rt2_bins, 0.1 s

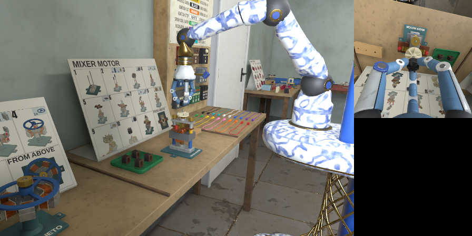R 529 221 221, 1 -1 -100, 36 93 0, 22, tips 0 -19 146, 17 9 146, -17 10 146. Base. Camera 49 1142 412, 47 -85 -25, -87 -49 3

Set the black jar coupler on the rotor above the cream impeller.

0 128 128 126 127 128 128 241 128 128 128 128 128 128 128 128 128 128 128 128
